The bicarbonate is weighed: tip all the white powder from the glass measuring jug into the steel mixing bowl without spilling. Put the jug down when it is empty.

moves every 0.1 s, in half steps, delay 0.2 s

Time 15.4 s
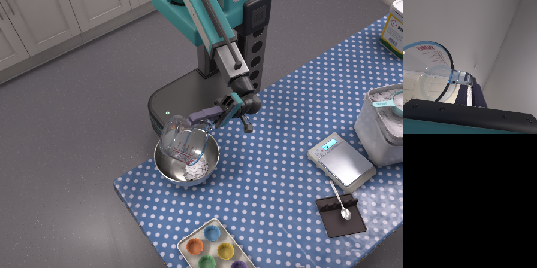C556 R479742429428456445546412510010e519764489

R498494501
hold
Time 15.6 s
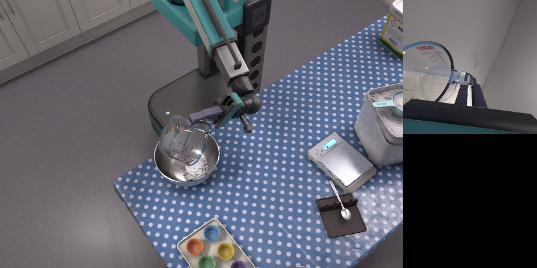C556 R479742428428456445546412510010e519764489

hold
R493492500499502494500
R483486499500502484500
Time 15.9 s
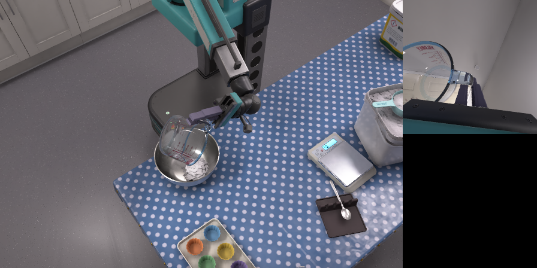C556 R479742429428456445546412510010e519764489

R477482500499500475500
R472480500499500470500
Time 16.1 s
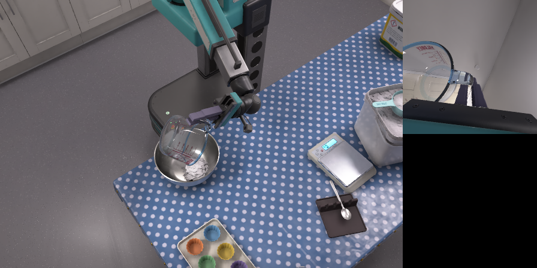C556 R478741428426460446542410509010e520760488

R476482498499500468500
R479482496498500466500
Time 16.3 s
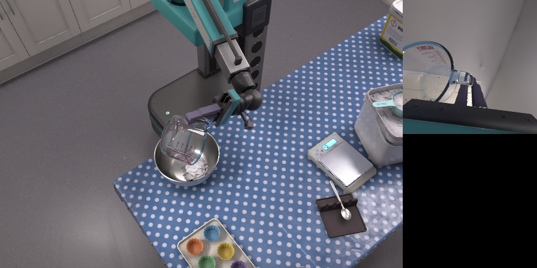C556 R475740428422469446532406509010e520753489

R485484495497498464500
R491488493497498464500
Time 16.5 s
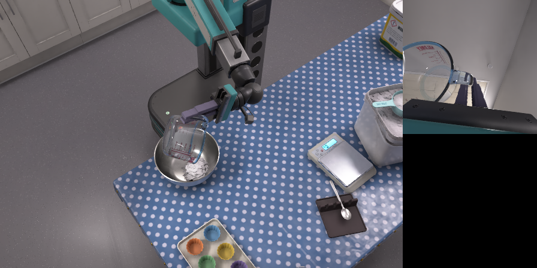C556 R473738428418480446519402508010e520746488

R499492494498498466500
R507496491498498466500
